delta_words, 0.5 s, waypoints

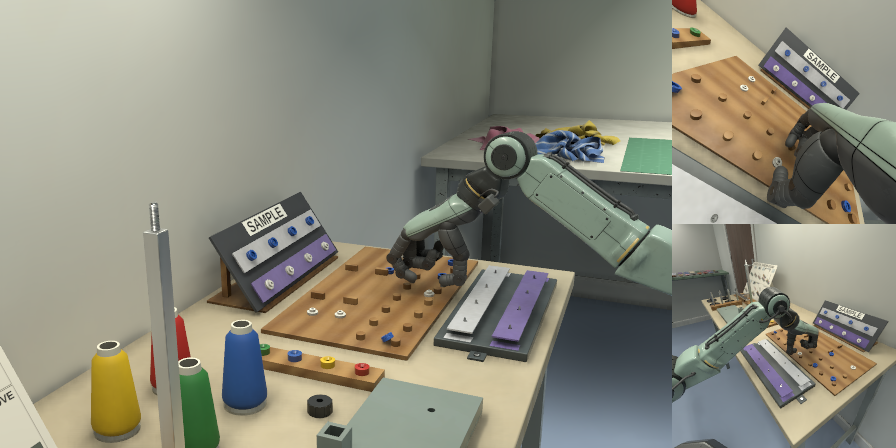R 154 446 1145, 0 100 0, -92 0 40, 22, tips 22 27 129, 22 85 131, 8 53 89, -13 48 79. Camera 1272, 0 28 96, 100 1 0

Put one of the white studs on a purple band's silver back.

R right 1 down 12 near 1 tipaway 0 close 6t500504500i500495500m500500500r500500500
